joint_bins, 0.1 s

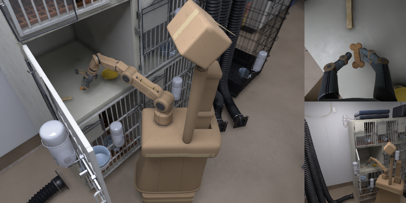R joints 32 60 32 -2 77 19, 535 -210 1006, 50 5 -87, 22 -97 7, 22, tips 0 -15 122, 10 18 123, -10 24 123. Torso joints 451. Camera 146 831 1973, -2 -69 -73, -100 2 0

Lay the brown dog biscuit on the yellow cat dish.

133 121 143 131 117 134 17 128 128 128 128 128 128 128 128 128 128
